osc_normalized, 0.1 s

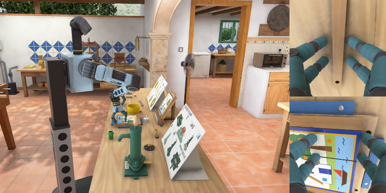R 336 -25 36, 17 -8 -98, -90 40 -18, 64, tips 19 -39 131, 19 42 131, -19 42 131, -19 -39 131. L 520 422 17, -1 0 -100, 81 -59 -1, 30, tips 18 23 131, 19 -23 131, -19 -23 131, -19 23 131. Base. Camera -265 -1492 706, 47 84 -29, 88 -48 1

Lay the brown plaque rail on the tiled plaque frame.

[0.000, 0.000, 0.000, 0.000, 0.000, 0.000, -0.07, 0.000, 0.000, 0.000, 0.000, -0.011, 0.000, 0.000, -0.008, 0.000, 0.000, 0.000, 0.000, 0.000, 0.000, 0.000, 0.000, 0.000, 0.000, 0.45, 0.000, 0.000, 0.000, 0.000, 0.000, 0.000, 0.000, 0.000, 0.000, 0.000, 0.000, 0.000, 0.000, 0.000, 0.000]
